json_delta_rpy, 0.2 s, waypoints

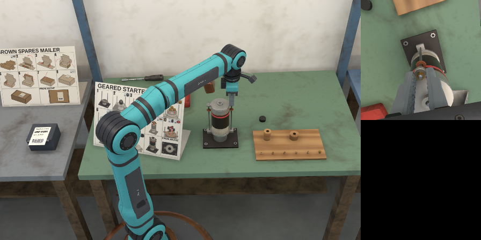R 264 -490 231, 0 0 -100, -91 42 0, 17. Base. Camera -961 81 1391, 71 -20 -68, -33 -94 -7

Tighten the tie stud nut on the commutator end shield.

{"arm": {"position": {"x": 0.5, "y": 0.3, "z": -0.3}, "rotation": {"roll": 0.1, "pitch": 0.1, "yaw": 0.0}, "grip": 0.00}, "base": {"forward": 0.1, "left": 0.1, "turn_left": 0.0}}
